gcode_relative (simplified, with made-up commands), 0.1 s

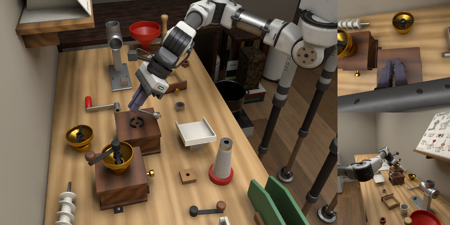R 823 -96 152, 61 -4 -79, -8 -100 -1, 7. Camera 1042 550 714, -35 -67 -66, -89 46 0

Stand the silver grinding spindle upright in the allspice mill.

G91 G1 X0.0 Y-0.4 Z0.0 A0.0 B0.0 C0.0 S0.3
